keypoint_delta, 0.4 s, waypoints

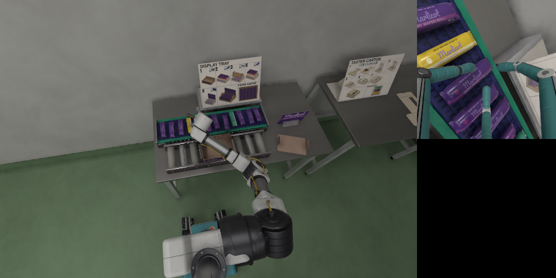R -69 1050 714, -14 77 62, 76 -31 57, 44, tips 0 -28 199, 24 14 200, -24 14 200. Base. Head -10 62. Camera 1110, 0 88 47, 100 0 0

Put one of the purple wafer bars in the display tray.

R497539508498501498506498502t500500500i500500500m500500500 B500500500 E500500
